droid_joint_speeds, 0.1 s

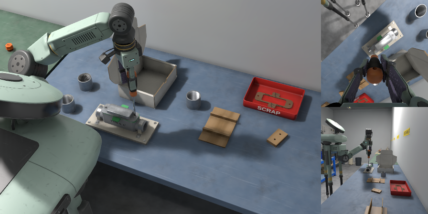R joints -53 112 52 108 53 115 148, 572 -47 241, 0 0 -100, 63 78 -1, 31. Torso joints 589. Base. Camera -342 -640 1249, 61 32 -72, 43 -90 -5

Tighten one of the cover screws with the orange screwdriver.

[-0.35, 0.36, 0.21, 0.03, -0.26, -0.44, -1.81, 1.00, 0.000, 0.000, 0.000, 0.00]
